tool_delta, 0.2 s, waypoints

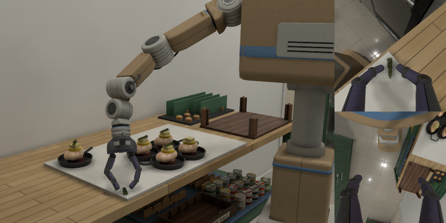R 564 8 1548, 0 100 0, -90 0 43, 126, tips 0 -74 146, 0 74 147. L -130 509 1133, 9 89 -45, -98 0 -20, 28, tips 0 22 146, 0 -22 147. Base. Camera 544, 0 24 97, 100 0 0

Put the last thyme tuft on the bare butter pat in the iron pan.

R501500500500500500500 L496500507500500500484t500491500i500509500 B500500500
